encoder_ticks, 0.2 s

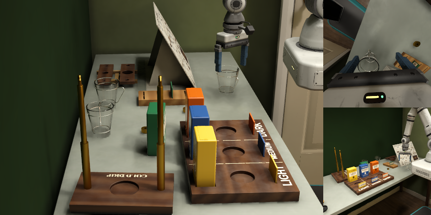R joints -8 23 143 2 14 57, 374 45 133, 0 1 -100, 78 63 1, 110. Torso joints 543. Base. Camera 533 1733 685, 5 -92 -39, -100 -5 -1
1959,2310,3677,2073,2202,2691,110,543,0,0,2048

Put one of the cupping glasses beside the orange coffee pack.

2054,2322,3670,2048,2197,2669,110,543,0,0,2048
